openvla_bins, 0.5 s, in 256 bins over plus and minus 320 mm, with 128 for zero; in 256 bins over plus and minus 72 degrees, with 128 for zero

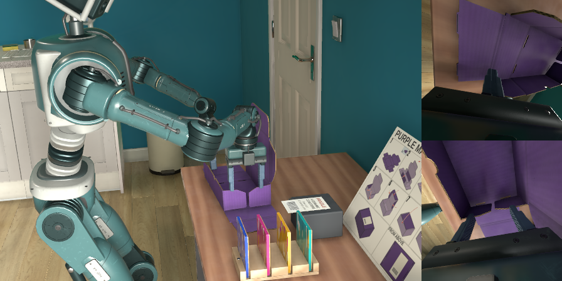R 103 130 1723, 3 95 32, 98 -9 16, 76. L 9 88 2011, 14 98 -12, 16 -14 -98, 0. Base. Camera 1520, -5 -95 -32

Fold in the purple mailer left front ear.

128 128 128 128 128 128 180 106 133 118 129 127 128 1 128 128 128
